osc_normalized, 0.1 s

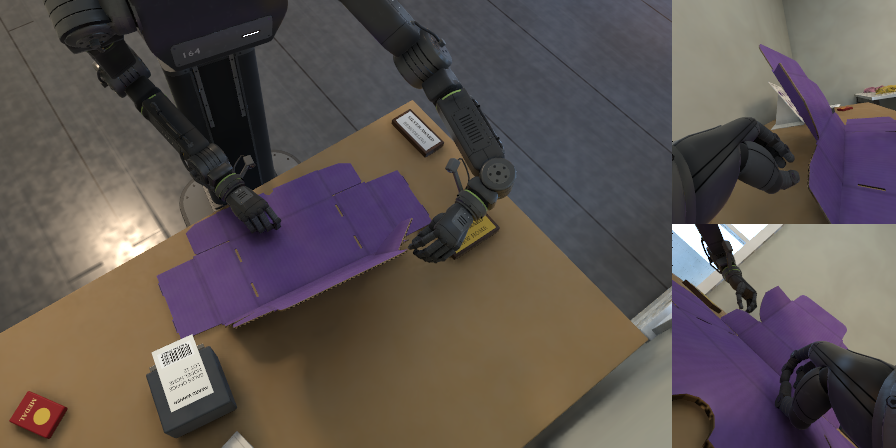R 375 -33 12, 65 21 -73, 69 22 69, 0, tips 14 37 87, 18 46 88, 5 37 57, -9 35 51, -18 33 47. L 556 202 79, -15 -68 -72, -65 61 -45, 11, tips 13 -26 105, 18 -48 106, 3 -50 105, -11 -50 102, -23 -56 92. Base. Camera 903 -150 1038, -42 21 -88, 43 90 1

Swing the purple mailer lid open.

[0.000, 0.000, 0.000, 0.000, 0.000, 0.000, 0.98, 0.000, 0.000, 0.000, 0.000, 0.000, 0.000, 0.000, 0.000, 0.000, 0.000, 0.000, 0.000, 0.000, 0.000, 0.000, -0.006, -0.079, -0.015, -0.018, -0.003, -0.009, 0.99, 0.000, -0.011, 0.000, 0.000, 0.012, 0.001, 0.000, 0.010, 0.000, 0.000, 0.010, 0.000, 0.000, 0.012, 0.000, 0.000, 0.000, 0.000]
